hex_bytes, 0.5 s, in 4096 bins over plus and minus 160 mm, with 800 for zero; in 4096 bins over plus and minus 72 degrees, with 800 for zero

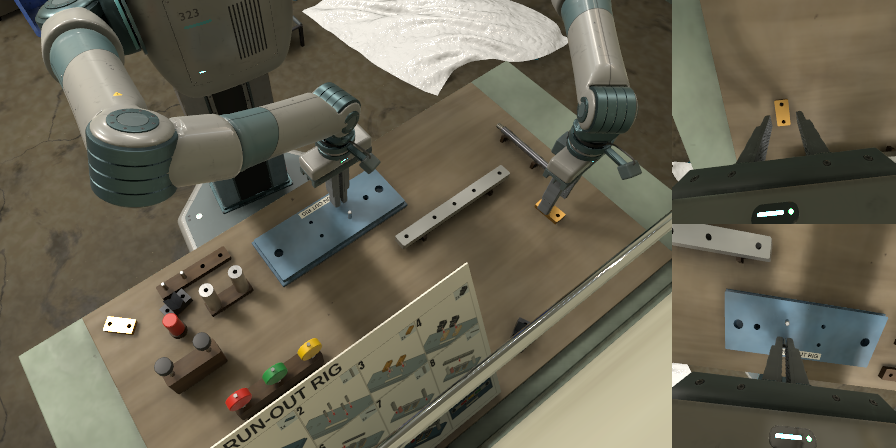R -28 919 591, 0 100 0, -81 0 -59, 7. L 400 918 577, 0 100 0, -76 0 -65, 46. Base. Camera 977, -3 87 50, 100 4 0

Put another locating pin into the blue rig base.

7FC7FF875800800800FFF800800800800800800A44800800800
